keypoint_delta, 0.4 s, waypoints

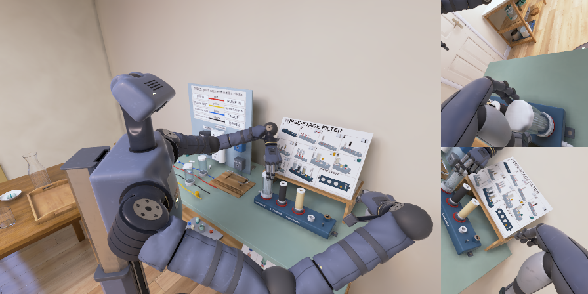R 427 482 516, 25 91 34, 12 -38 92, 96, tips 15 -12 123, 21 106 124, 4 106 125, -13 107 122, -28 104 102. L 217 571 922, 0 100 1, 2 -1 100, 57, tips 16 -10 125, 24 -82 126, 7 -82 125, -9 -40 58, -22 -40 52. Base. Camera 742, -1 41 91, 100 3 0

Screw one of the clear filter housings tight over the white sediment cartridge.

R499499500 L499500501446500485554499513t499502500i500497500m500498500r499500507l500501506 B500500500
